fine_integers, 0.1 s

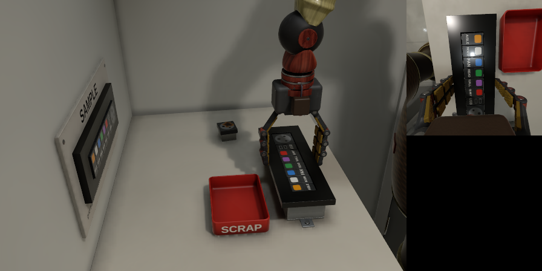R 419 205 60, 1 0 -100, 91 41 1, 101. Camera 301 942 544, 35 -79 -50, -92 -38 -5
41874,20451,5997,17065,26317,44,10118

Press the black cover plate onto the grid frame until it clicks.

41861,20412,5280,17061,26311,66,8741
